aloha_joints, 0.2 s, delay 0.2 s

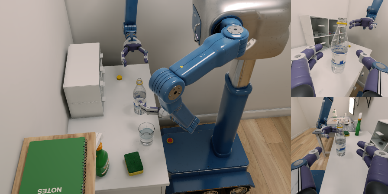R joints 110 14 103 72 -75 -84, 450 -65 192, -6 97 -22, 100 6 0, 90, tips 0 -54 146, 12 53 146, -12 53 147. L joints 87 30 117 100 -94 -118, 403 151 135, 66 -75 -6, -75 -66 3, 86, tips 0 52 145, 12 -51 147, -12 -51 147. Torso joints 845. Camera 517 1109 1124, -7 -70 -71, -99 10 0
[1.523, 0.527, 2.048, 1.750, -1.646, -2.060, 0.68, 0.000, 0.052, 0.145, 0.012, -0.051, 0.147, -0.012, -0.051, 0.147, 1.913, 0.244, 1.798, 1.250, -1.303, -1.461, 0.71, 0.000, -0.054, 0.146, 0.012, 0.053, 0.146, -0.012, 0.053, 0.147, 0.845]

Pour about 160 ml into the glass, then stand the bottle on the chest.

done
